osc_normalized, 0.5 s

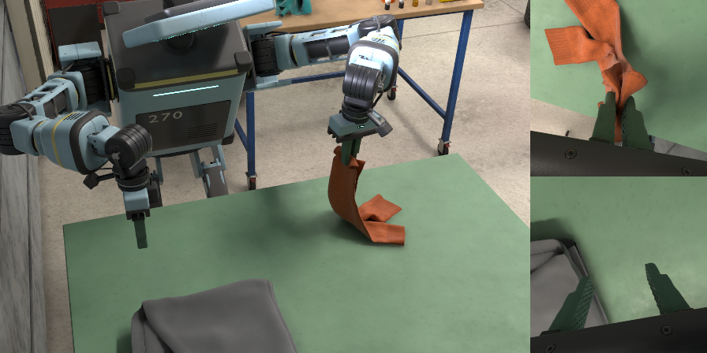R 598 -194 164, 9 -1 -100, -99 6 -9, 61. L 524 310 202, -8 -4 -100, 16 -99 2, 9. Base. Camera 1702 -267 1091, -77 24 -59, 30 95 0

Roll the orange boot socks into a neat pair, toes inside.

[0.000, 0.000, 0.000, 0.000, 0.000, 0.000, -0.11, -0.017, 0.322, 0.261, 0.137, 0.038, -0.093, 0.89, 0.000, 0.000, 0.000]
